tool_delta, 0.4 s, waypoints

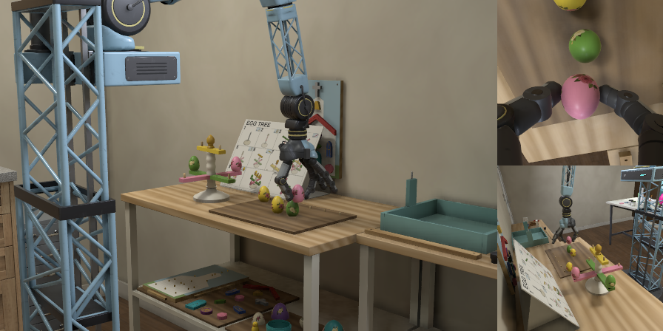R 155 434 2069, 1 100 1, 90 -2 44, 37, tips 0 -31 175, 30 116 164, 0 29 177, -30 116 164. Camera 527, 0 16 99, 100 1 0

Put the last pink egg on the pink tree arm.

R573465436501500470486t500506499i500487508m500489498r500487508
